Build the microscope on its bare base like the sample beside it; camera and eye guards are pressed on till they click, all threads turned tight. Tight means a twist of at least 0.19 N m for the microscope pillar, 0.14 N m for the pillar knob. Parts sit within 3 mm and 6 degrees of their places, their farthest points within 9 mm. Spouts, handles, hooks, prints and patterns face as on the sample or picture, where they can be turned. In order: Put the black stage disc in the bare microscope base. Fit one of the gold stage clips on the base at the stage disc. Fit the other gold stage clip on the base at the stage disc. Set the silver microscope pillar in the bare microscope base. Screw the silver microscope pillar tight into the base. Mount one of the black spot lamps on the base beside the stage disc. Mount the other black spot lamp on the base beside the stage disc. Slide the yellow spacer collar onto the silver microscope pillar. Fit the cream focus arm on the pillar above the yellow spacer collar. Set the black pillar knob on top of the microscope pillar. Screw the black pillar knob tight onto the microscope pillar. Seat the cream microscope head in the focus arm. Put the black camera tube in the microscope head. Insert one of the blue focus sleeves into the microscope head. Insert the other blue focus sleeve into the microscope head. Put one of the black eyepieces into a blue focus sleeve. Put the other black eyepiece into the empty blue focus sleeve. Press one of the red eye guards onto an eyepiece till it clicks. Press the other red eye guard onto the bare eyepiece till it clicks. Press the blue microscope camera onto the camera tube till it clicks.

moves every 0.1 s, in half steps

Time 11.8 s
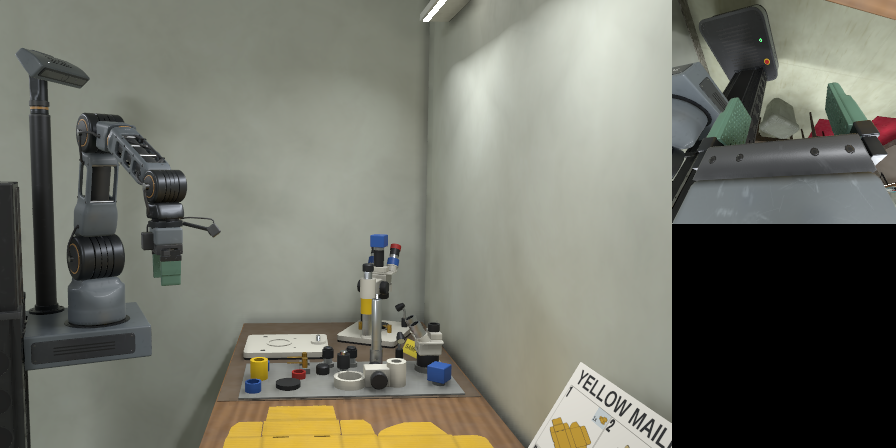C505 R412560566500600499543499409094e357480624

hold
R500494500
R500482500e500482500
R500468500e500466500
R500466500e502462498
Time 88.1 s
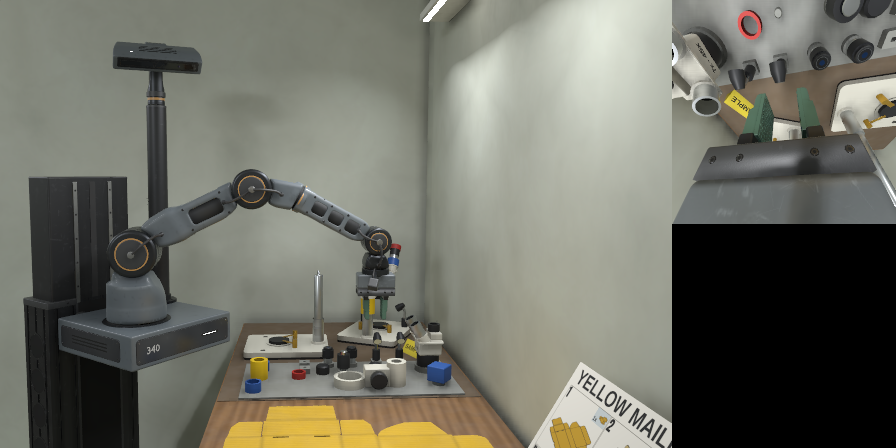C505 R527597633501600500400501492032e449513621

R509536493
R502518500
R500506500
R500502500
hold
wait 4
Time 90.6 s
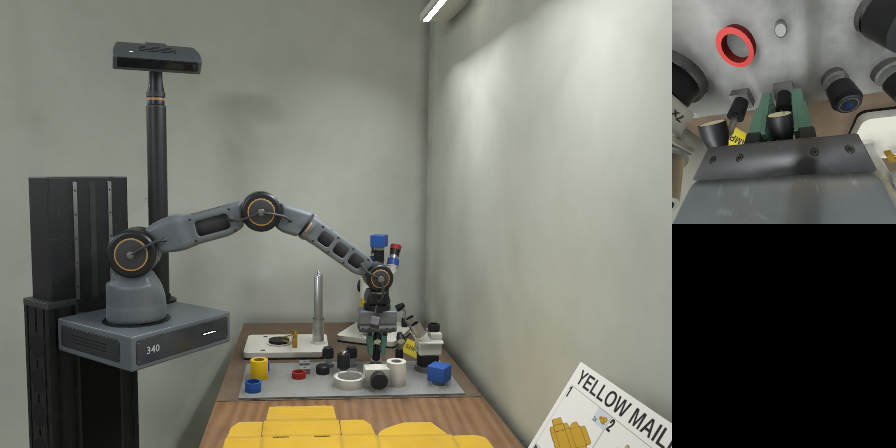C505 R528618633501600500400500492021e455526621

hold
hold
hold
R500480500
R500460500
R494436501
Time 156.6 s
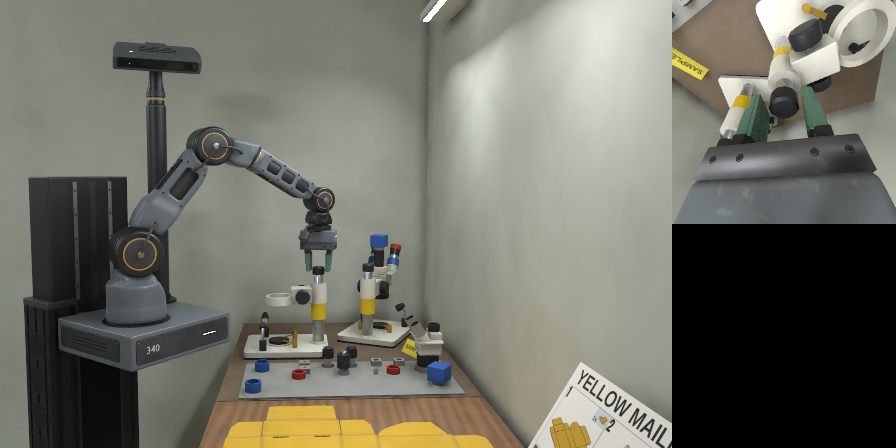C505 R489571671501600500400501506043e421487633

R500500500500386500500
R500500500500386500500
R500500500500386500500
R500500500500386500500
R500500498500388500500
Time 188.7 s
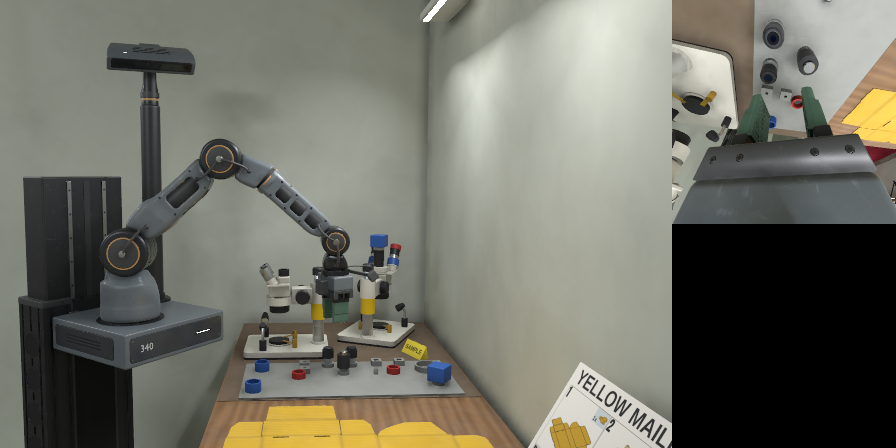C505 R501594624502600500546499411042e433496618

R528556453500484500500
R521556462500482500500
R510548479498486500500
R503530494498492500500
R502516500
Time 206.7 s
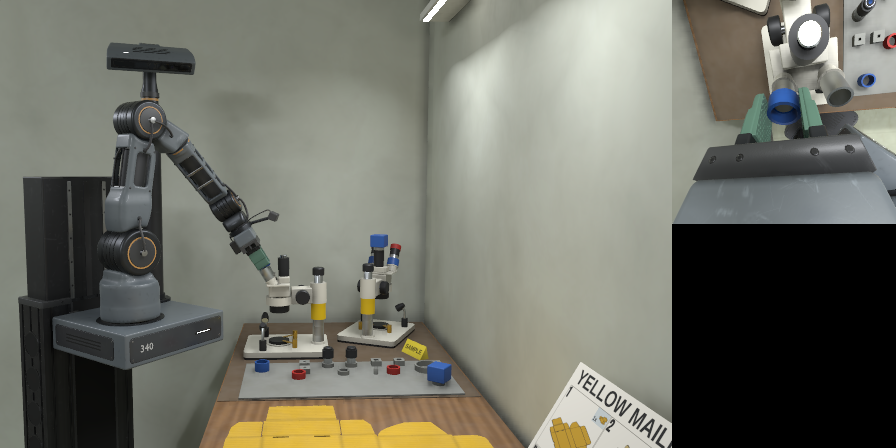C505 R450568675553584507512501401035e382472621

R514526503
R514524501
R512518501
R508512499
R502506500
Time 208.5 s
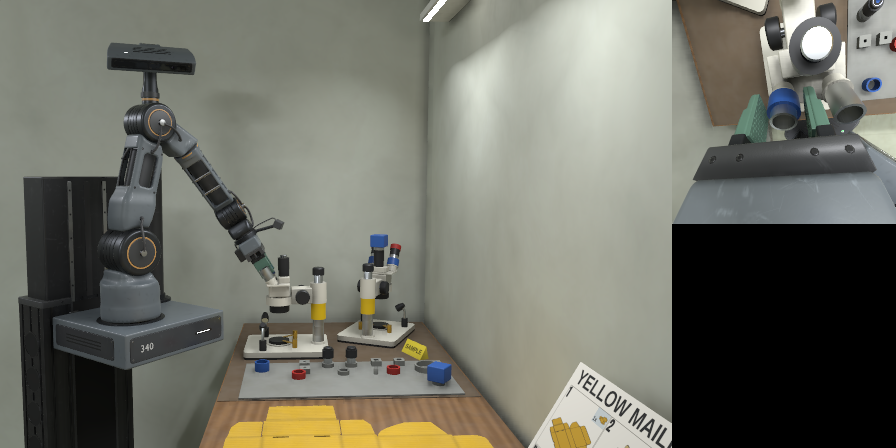C505 R453573675553585507512501401045e386473624

R469456495
R467454489500498502500
R461462467499492508500
R455474442495486516503
R462496425496482522500
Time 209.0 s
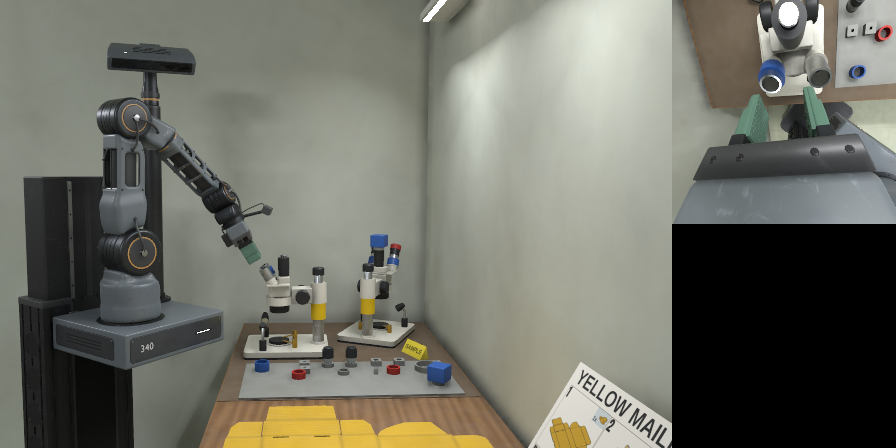C505 R444563668547588509517501401045e374472610

R473516420494480525500
R487534419494478523500
R497544420492478523500
R511558415490478525500
R521572414488476525500
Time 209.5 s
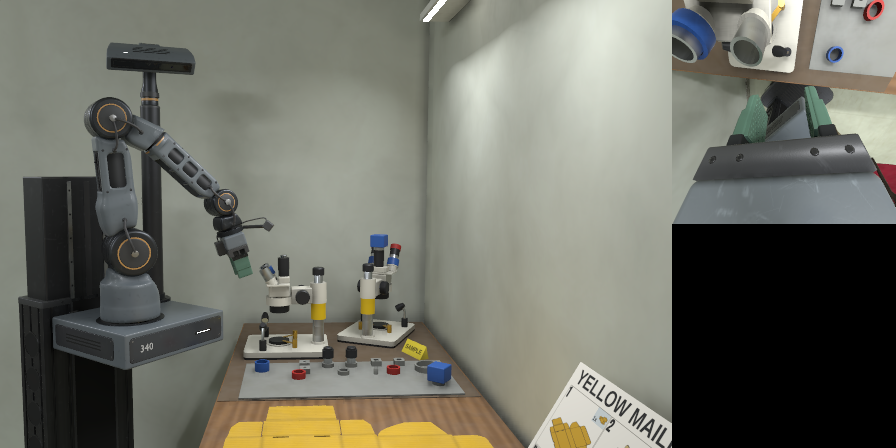C505 R441572647526596510535500406048e369472610

R533584415488476523500
R539592418488478523500
R544600426488480519500
R545604438489482515500
R540604450491486513500
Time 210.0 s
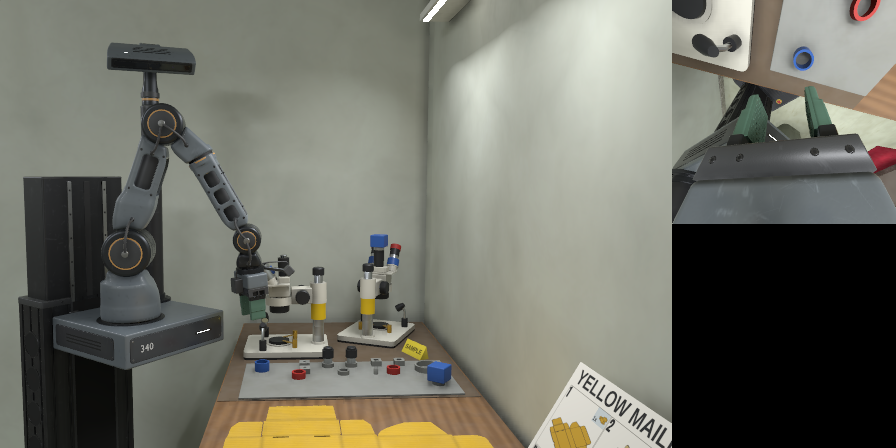C505 R451596627506600504552500415048e401476617

R533598463493490509500
R520582478494494504500
R511562491496496502500
R504536498
R502518500
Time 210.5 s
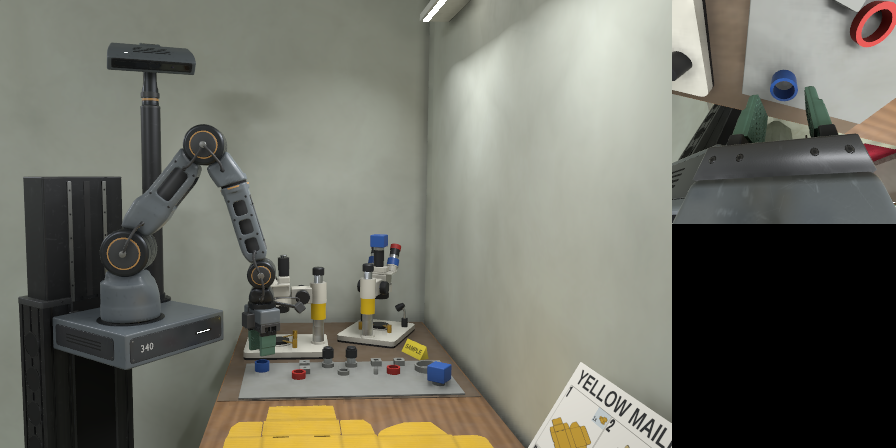C505 R456615621500600500556500417048e423487618

hold
R500502500
hold
hold
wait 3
R500516500
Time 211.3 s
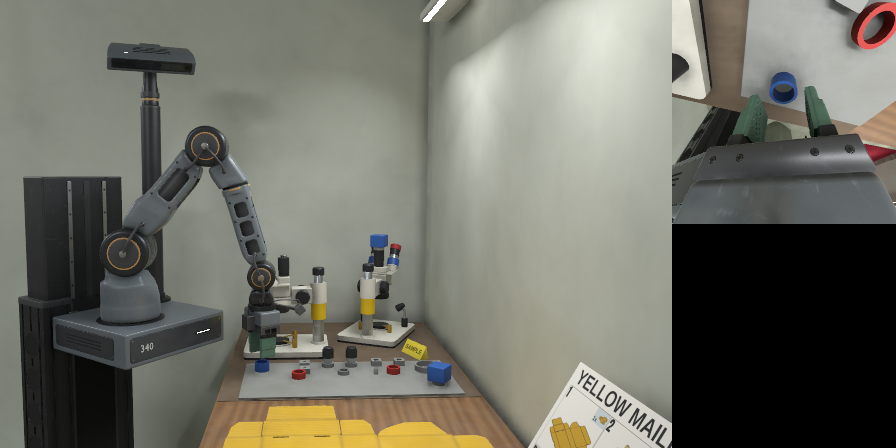C505 R456616621501600500556500417048e423488618

R500534500
R500540500
R500536500
R500524500
R500514500
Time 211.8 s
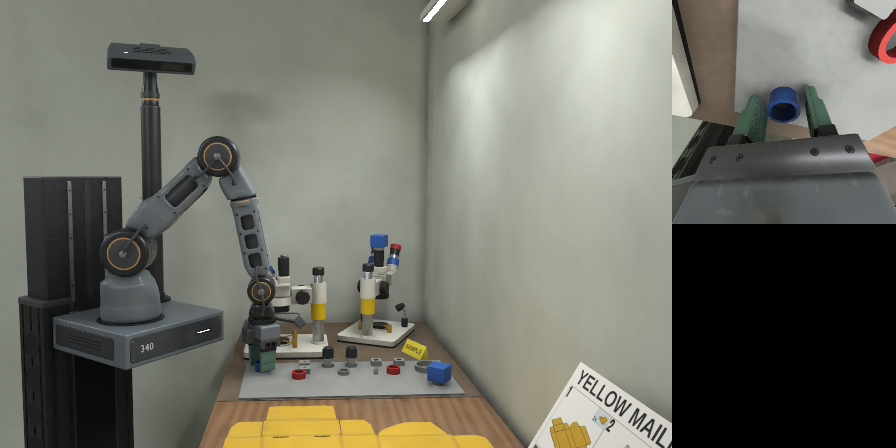C505 R456625621501600500556500417048e430493619

hold
hold
R500500500500498500460
R500500500500498500460
R500500500500500500460
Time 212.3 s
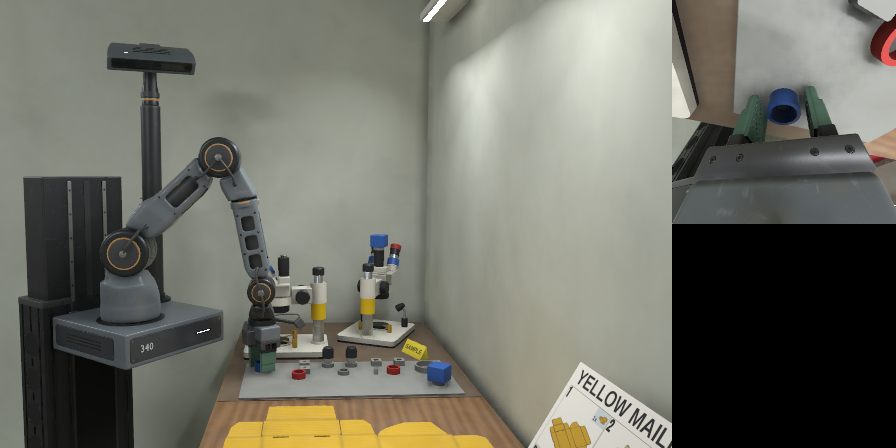C505 R456625621501600500557500418048e431494619

hold
hold
R500500500500500500461
hold
hold
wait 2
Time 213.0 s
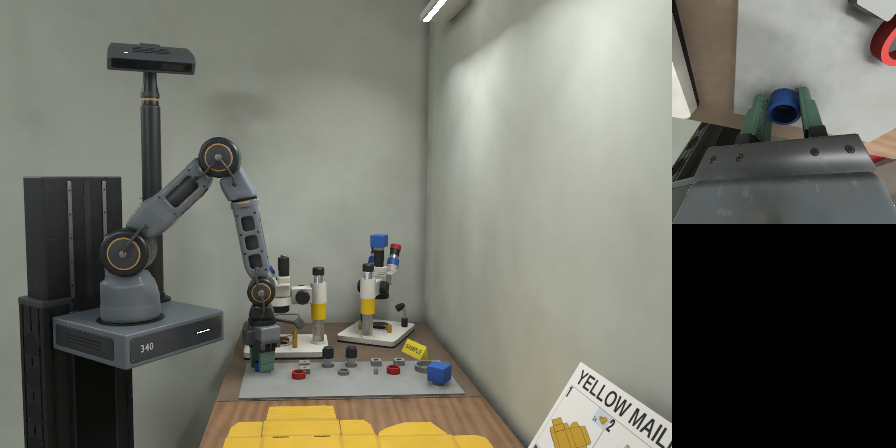C505 R456625621501600500557500418036e431494619

R498478500
R498450502
R495418510502504496500
R490396523503508494500
R483380536505514492500
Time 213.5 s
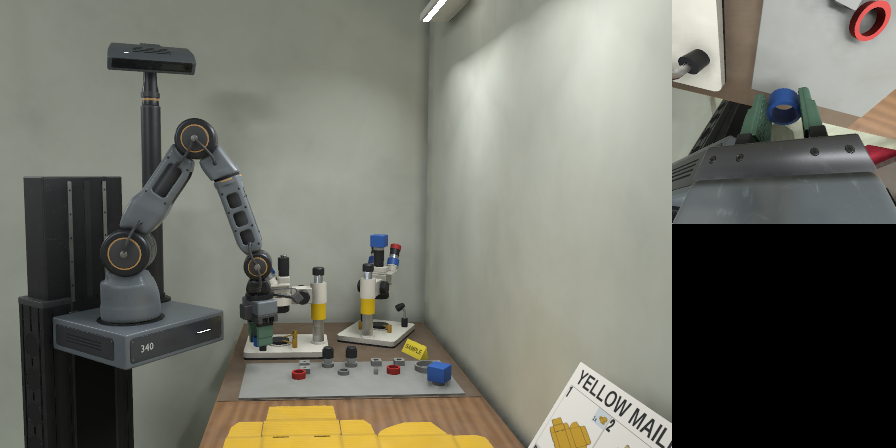C505 R454606625504600502553499416036e417483618

R478374548507518489500
R475374556509522487500
R473378562509524485500
R474380570509526483500
R474386574508526481500
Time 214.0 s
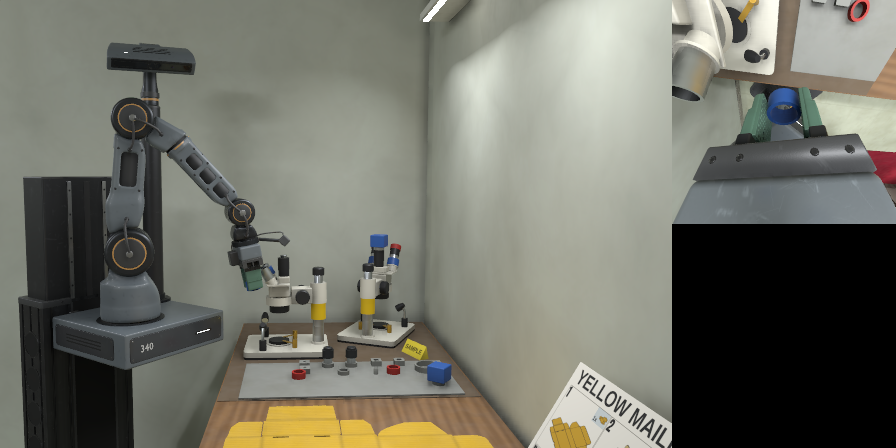C505 R448574641519598506534499406036e380472615

R478396576508528479500
R486412575506528479500
R502446568504524482500
R517484557505520486500
R527518536503512492500
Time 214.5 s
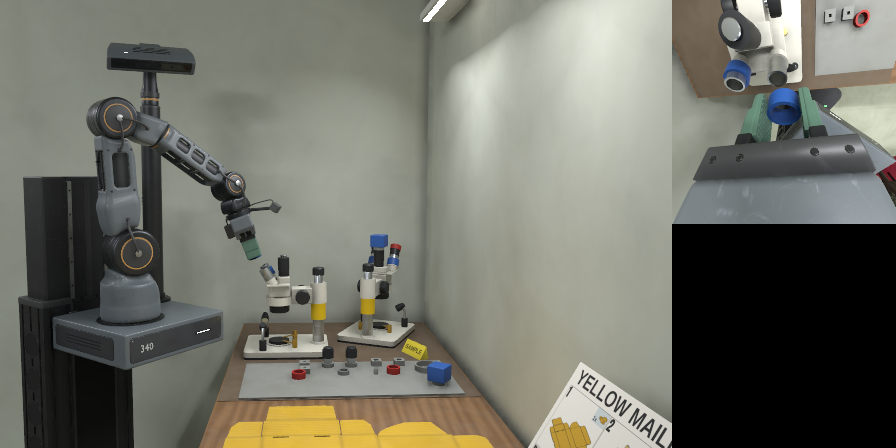C505 R447559658536593505513500401036e370472608

R528536520502506496500
R521532508
R512518503
R506506499
hold
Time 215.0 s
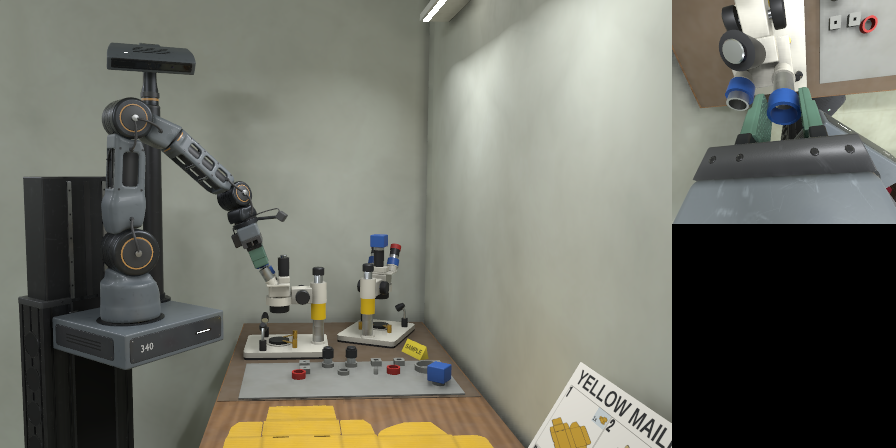C505 R451565659537593505512500401036e377472614

R500500500
hold
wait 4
R502504500
R504506502
R502506500
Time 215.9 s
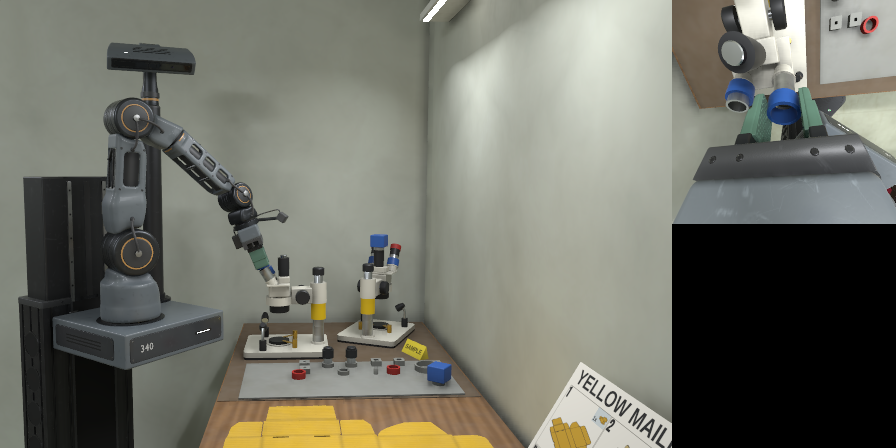C505 R452566659537593505512500401036e378472614

R498504500500500498500
R496504498
R496502498501500494500
R498502498501500488500
R498504498502500482500
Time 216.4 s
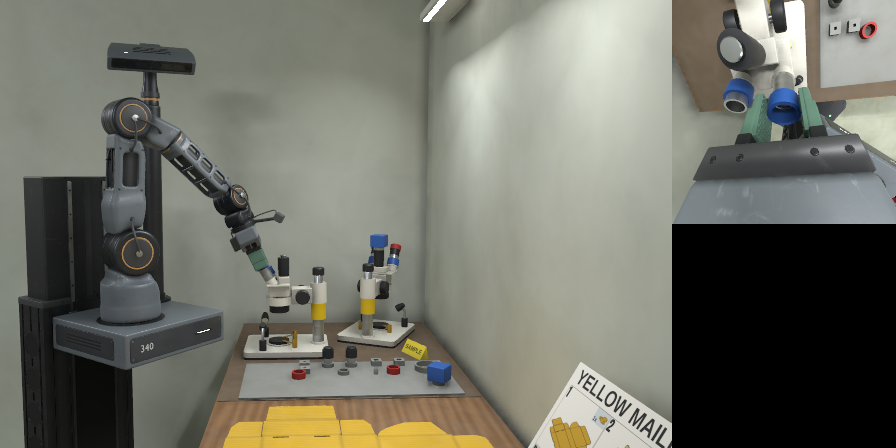C505 R451567659543590505512500401036e376472614

R500504500502500480500
R500504500502500482500
R502504500501500490500
R502504502
hold
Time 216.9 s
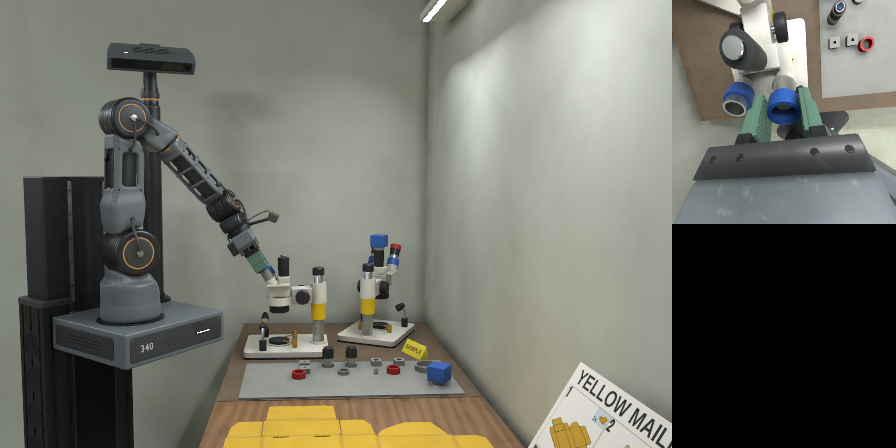C505 R452568660552585507512500401036e376472613

hold
hold
R506510499
R512520501
R516526501
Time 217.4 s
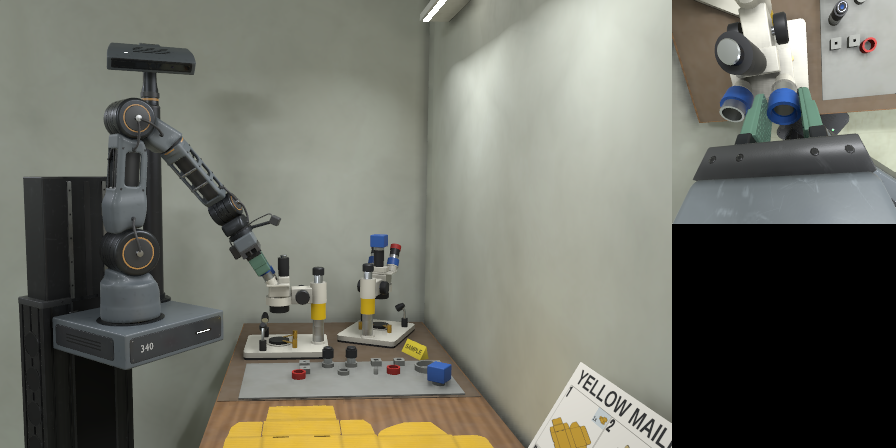C505 R453570660552585507512500401036e378472615

R516524501
R512520501
R508512501
R502504502
R500502500
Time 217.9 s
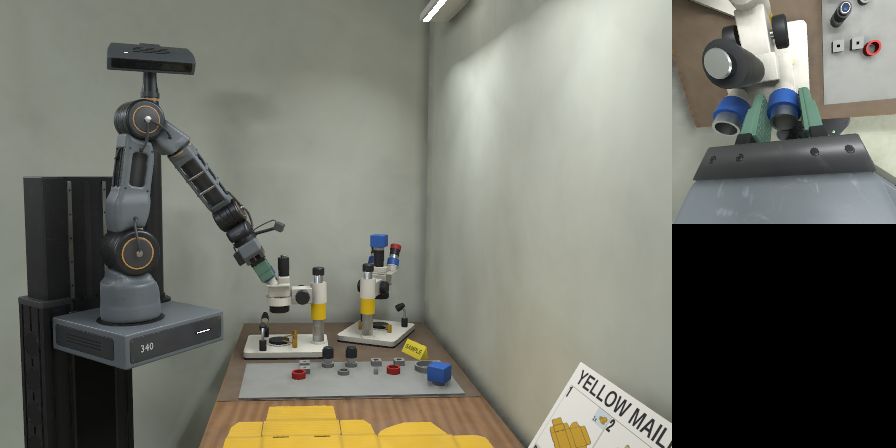C505 R455574660552585507512500401036e382472618

hold
hold
R500500500500500500510
hold
hold
hold
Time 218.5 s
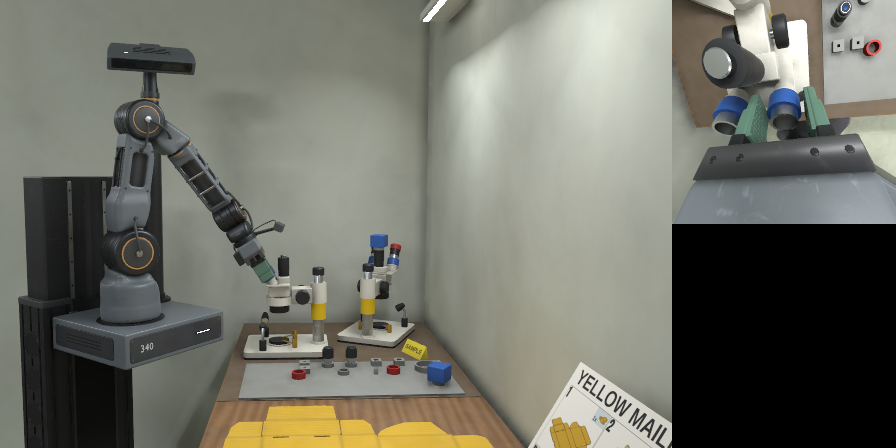C505 R455574660552585507512500401046e382472618

hold
hold
R490484499
R480468498
R472454496
R473448492
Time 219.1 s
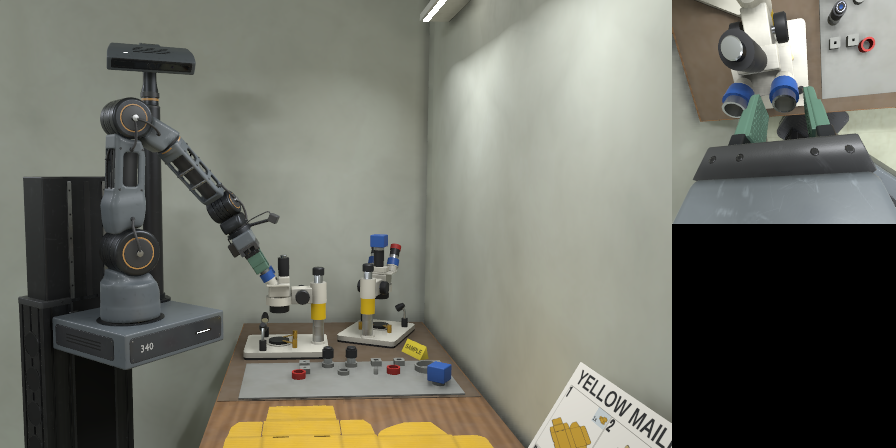C505 R452568660552585507512500401046e376472614

R481442486498504504500
R494444476499506510500
R525462466500510518500
R556488455498512524497
R582520449498516528500
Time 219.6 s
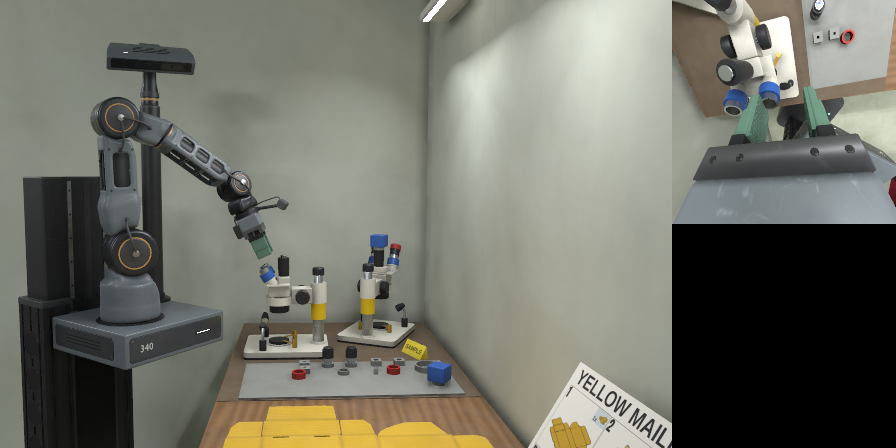C505 R457558651540592502504500400046e371472610

R594544446499516530500
R598562448500516528500
R596574450500516526500
R590586454500514524500
R583594459502512522500
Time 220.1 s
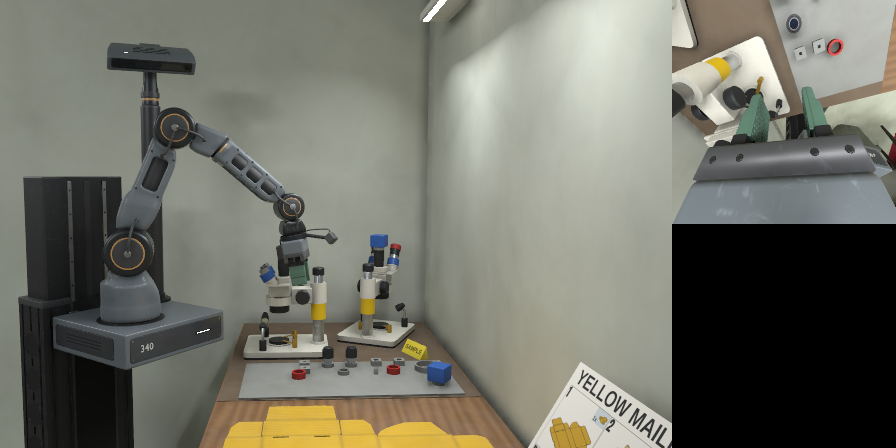C505 R482576638515599499490500400043e403477621

R575602464502512520500
R568608468502510518500
R554610475501508514500
R541604483501506510500
R523584490500504504500
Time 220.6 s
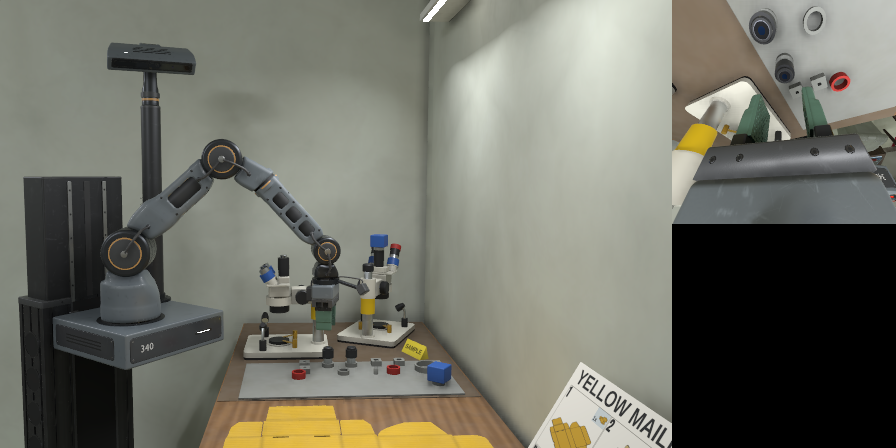C505 R495601631502600500483500402043e432495621

R510562495
R502536498
R500518500500500500500
hold
R500502500
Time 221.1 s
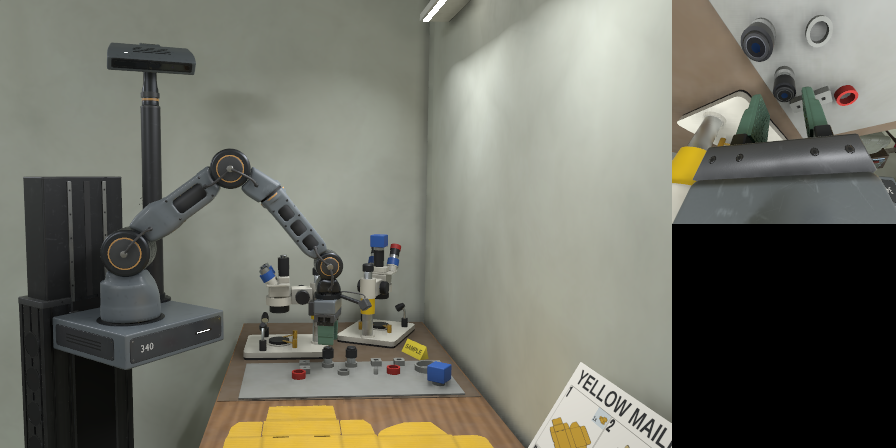C505 R497610630501600500482500402043e437501622

hold
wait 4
R500516500
R500534500
R502540498
R502536498
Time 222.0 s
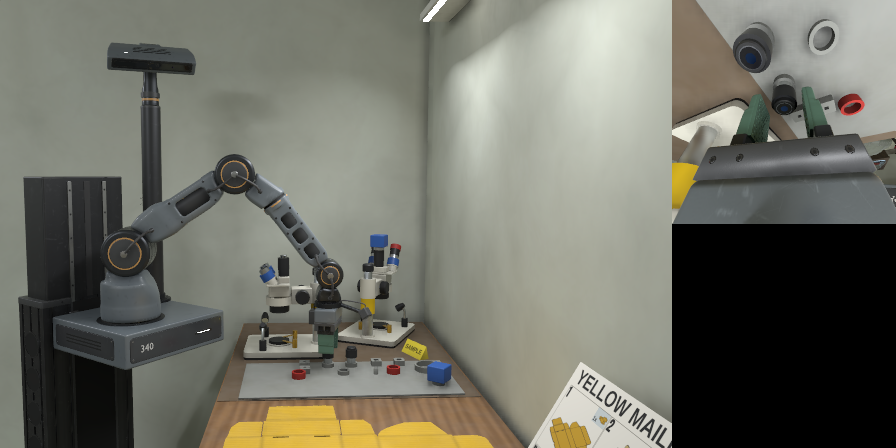C505 R497617630501600500482500402043e439504622

R500524500
R498514500
hold
R500502500
R500500500500500500460
R500500500500500500460
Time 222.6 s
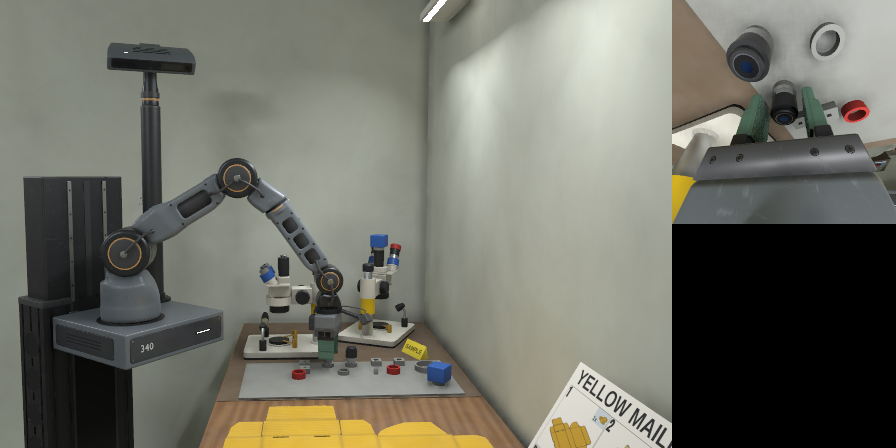C505 R497619630501600500482500402043e441506622

R500500500500500500460
hold
R500500500500500500467
hold
hold
hold
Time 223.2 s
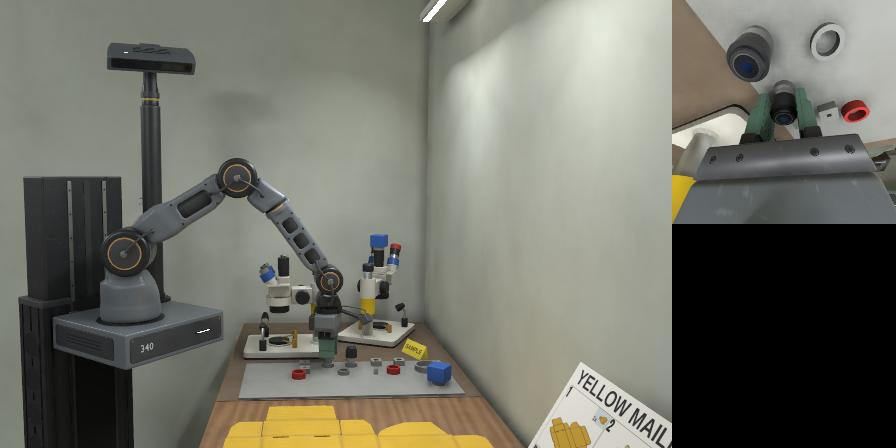C505 R497620630501600500482500402029e441506622

R500482500
R498462500
R494440501500500498500
R488428501
R470410503498498496500
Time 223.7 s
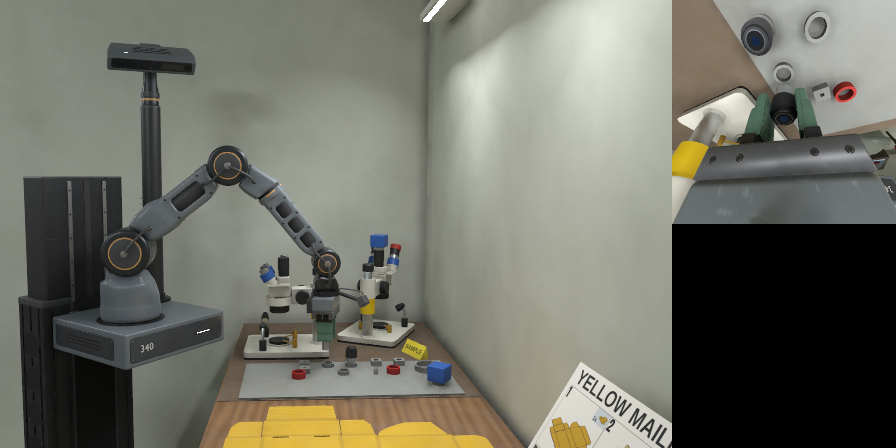C505 R496608630502600500482500402029e435499622

R452398506497494492500
R435394514497492488500
R427398518499492486500
R422404525499492486500
R416406529499490484500
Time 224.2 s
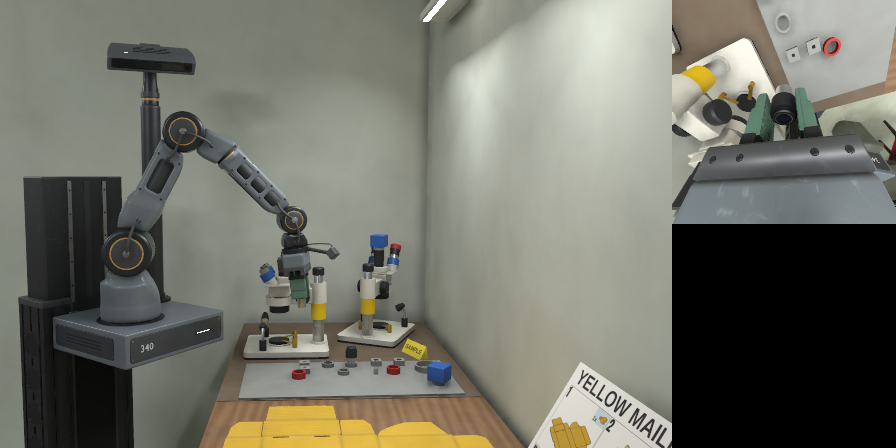C505 R477579635515599499489500401029e408479620

R415412537498490482500
R413416543498490482500
R414422553498488480500
R415426561498488478500
R420436571500486478500
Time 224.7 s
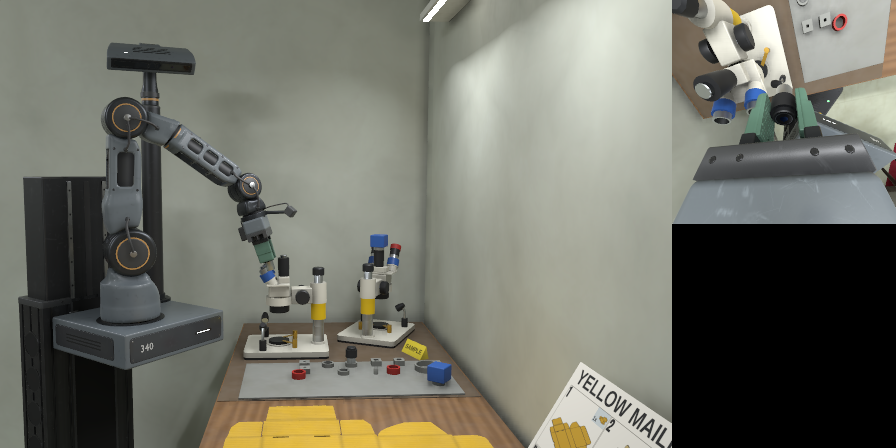C505 R455558648534594499499500400029e375472613

R424446581500486478500
R437464588502486478500
R451482590502488478500
R475508582502490482500
R498530568503492488500
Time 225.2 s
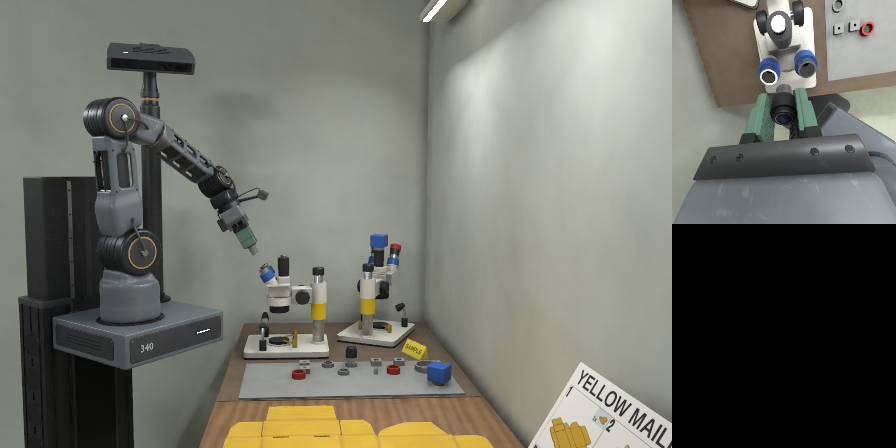C505 R442554670550586505510500400029e370472606

R514542545501494494500
R520540522
R515528509502498498500
R510516503
hold
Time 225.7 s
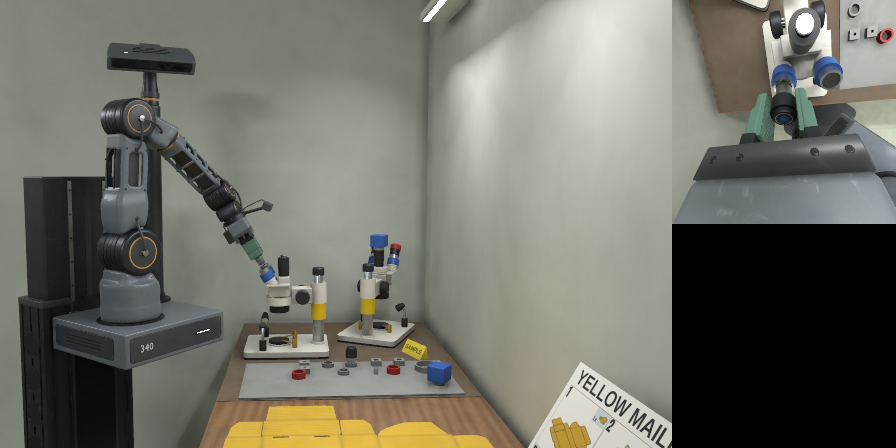C505 R446561674552585507512501401029e377472615

hold
hold
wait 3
R502504500
R506510501498500500500
hold
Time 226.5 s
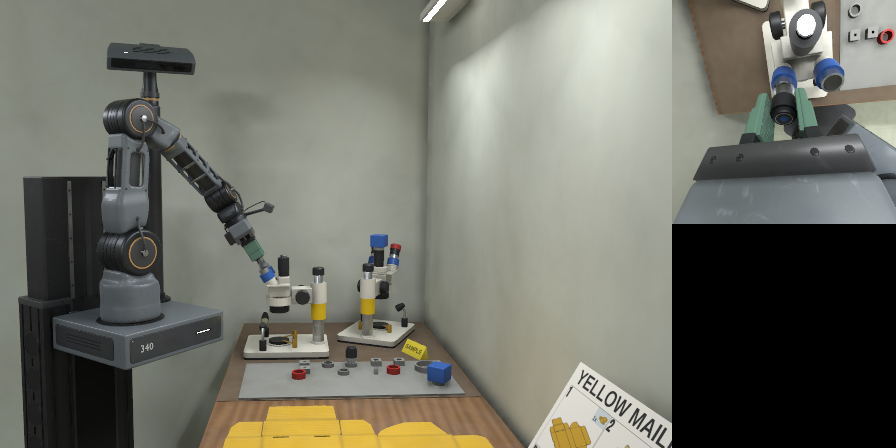C505 R447562675552585506512500401029e378472616

hold
hold
R506512499
R514524501
R514524501
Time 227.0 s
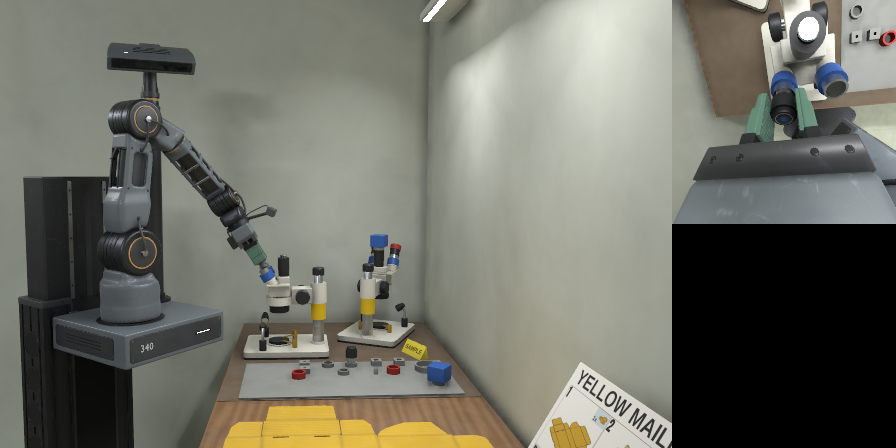C505 R449566675552585506512500401029e380472618

R510516501
R504508500
hold
hold
R500502500500500500510
hold
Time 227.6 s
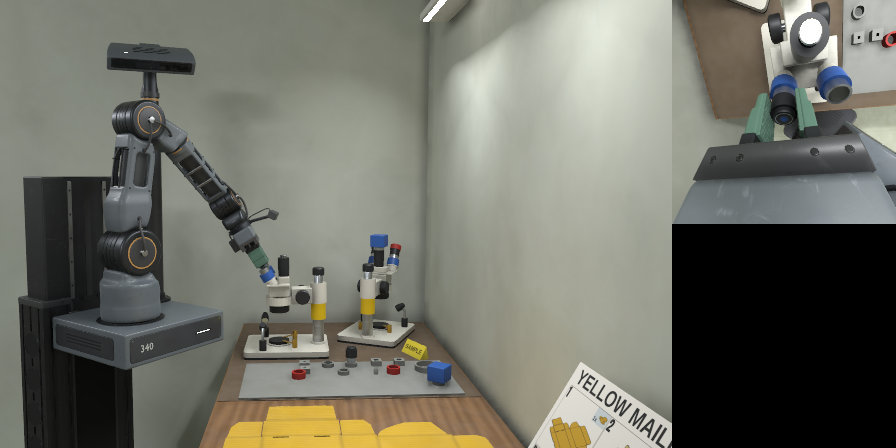C505 R450567675552585507512500401029e382472620

hold
hold
hold
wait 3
R490482499
R480466496
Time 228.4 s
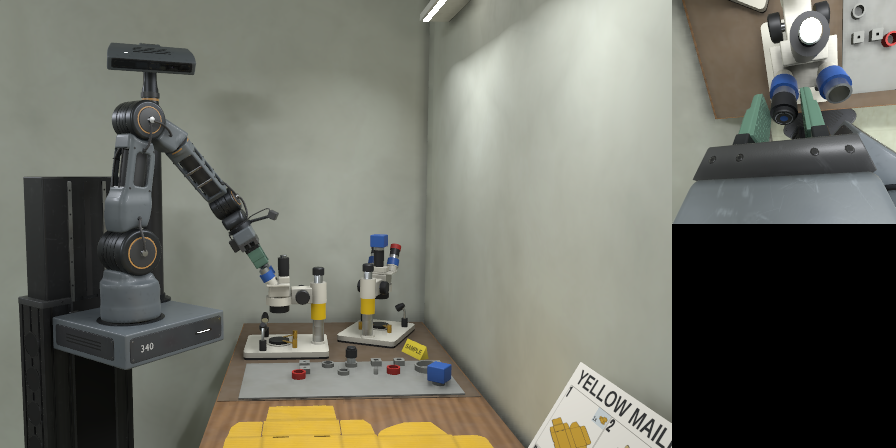C505 R449567675552585506512500401039e381472619

R473456494500500502500
R477456490
R495462470499504506500
R515474445499508510500
R544492424499510516500
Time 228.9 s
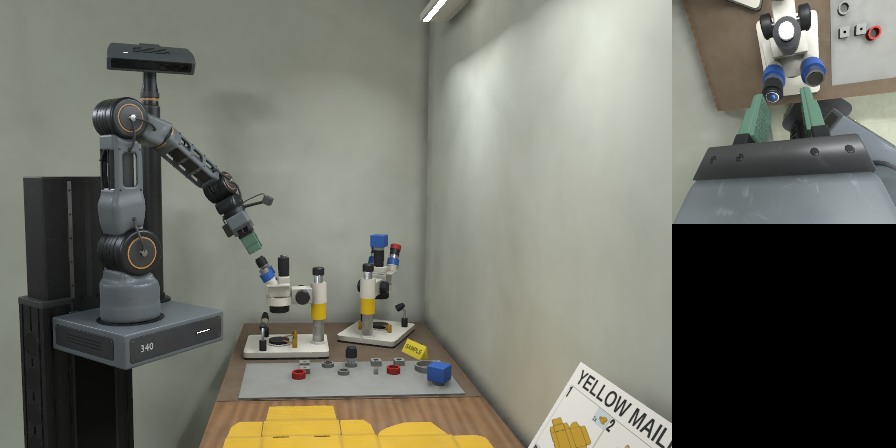C505 R446557670549587505510500401039e373472610

R565510414498512520504
R583526415498512524500
R592536420498512524500
R598546428500514522500
R601556433500514522500
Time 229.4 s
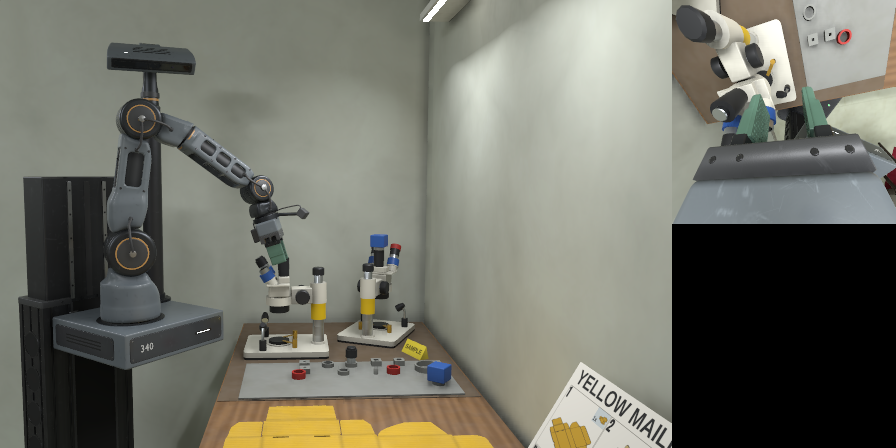C505 R465561649532595500500500400043e385472617

R602564443500512520500
R602570451500512520500
R599576460500512518500
R599582466502510518500
R594590474501508516500
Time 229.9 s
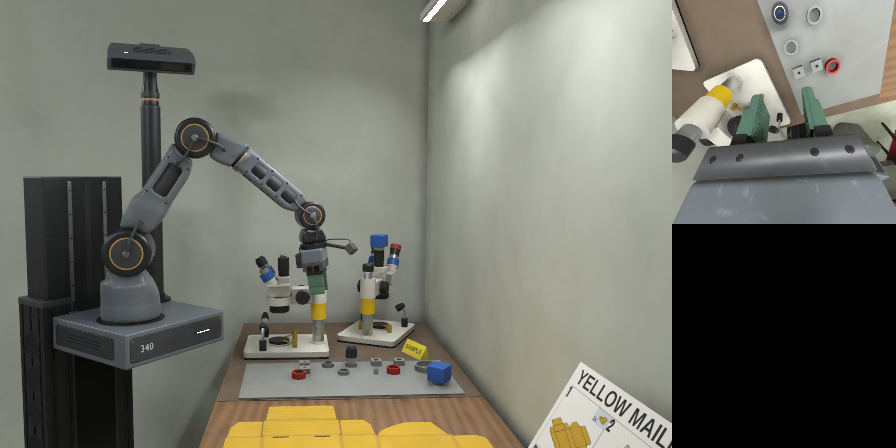C505 R491579635513599498489500401043e419485622

R589596481501508514500
R575600488501508512500
R560598493501506508500
R536582497500504504500
R518560500500502502500
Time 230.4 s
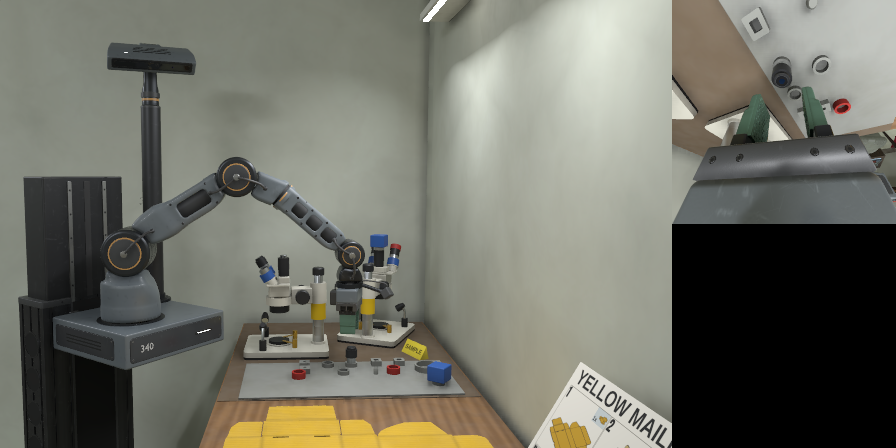C505 R511605631501600499482500402043e441507622

R506536501
R502520502
hold
hold
hold
hold
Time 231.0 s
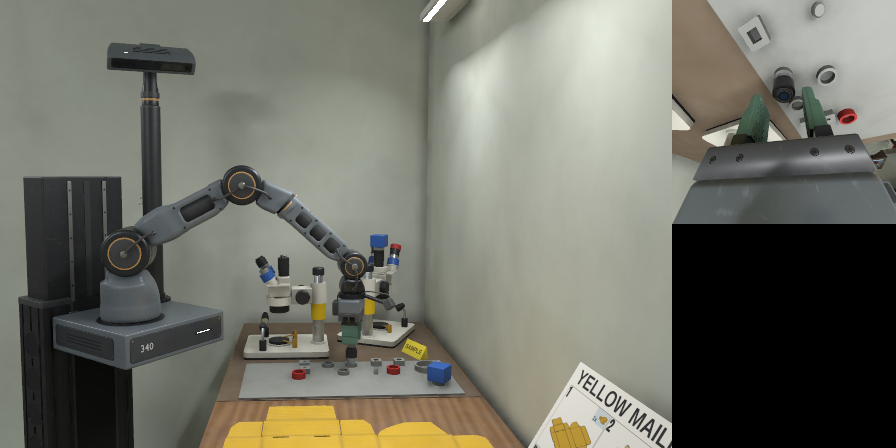C505 R512610631501600499482500402043e443510622

hold
hold
R500518500
R500534500
R500542500
R500534500
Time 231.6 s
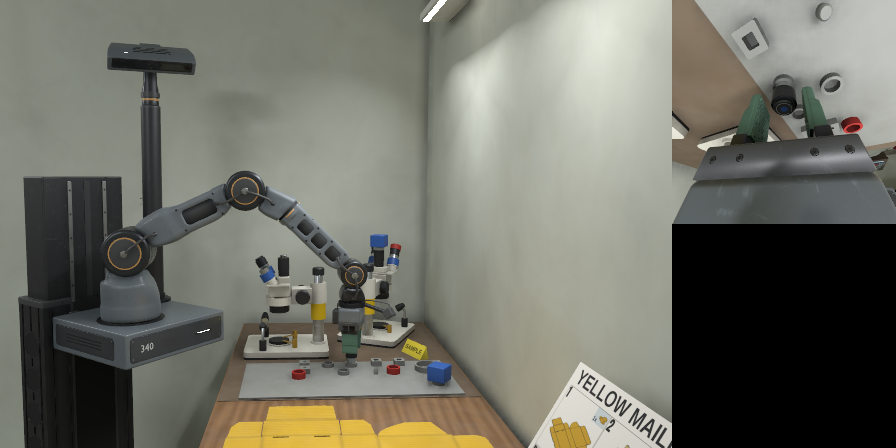C505 R512616631501600499482500402043e445514622

R500524500
R500514500
hold
hold
R500500500502500500460
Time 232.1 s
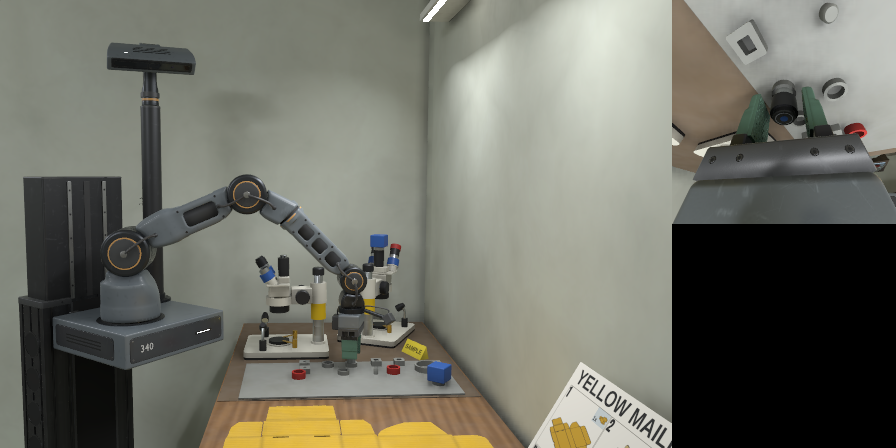C505 R512620631501600500482500402043e446516623

R500500500502500500460
R500500500500500500460
hold
R500498500500500500466
hold
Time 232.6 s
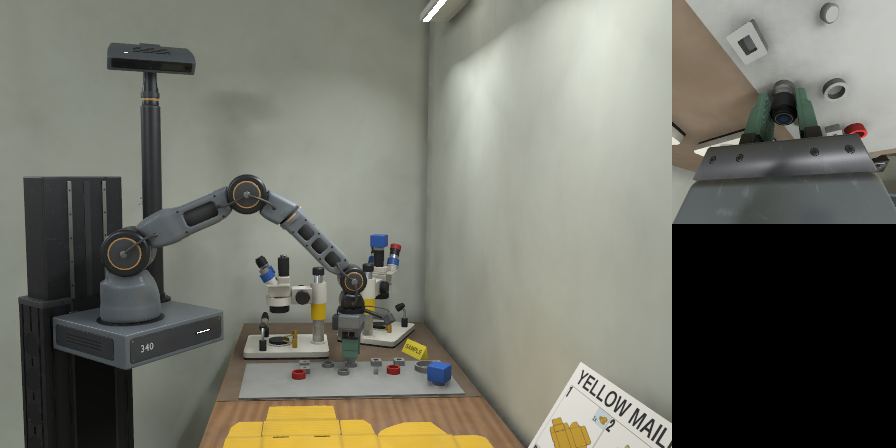C505 R512620631501600500482500402029e446516622

hold
R500500500
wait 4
R500480500
R498458500
R492434503500500498500
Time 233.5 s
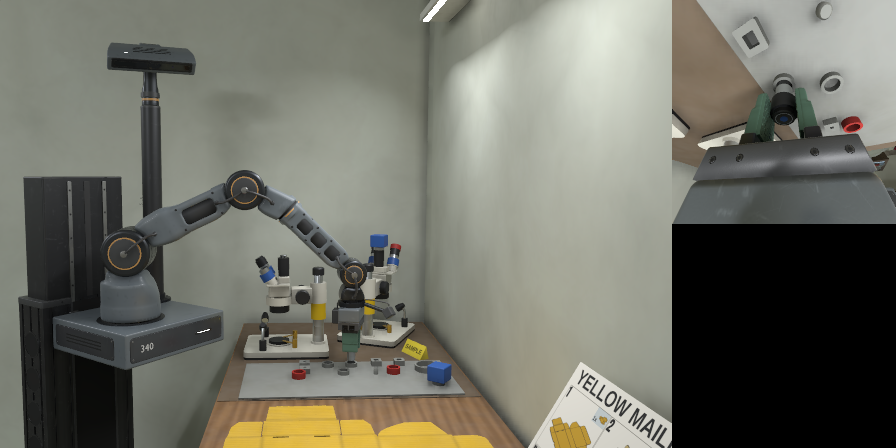C505 R512614631501600500482500402029e445513622

R482420505500498496500
R463402511497496492500
R439392519497494488500
R420394527497492484500
R410402530499490484500
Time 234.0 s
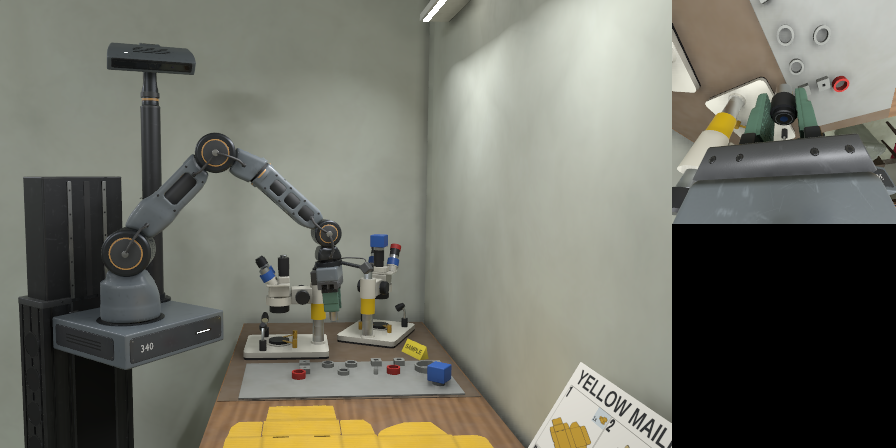C505 R500591635510599499486500401029e427491623

R404408532498488482500
R399412535498488480500
R395418537498488480500
R393422539498488480500
R393426539498488478500
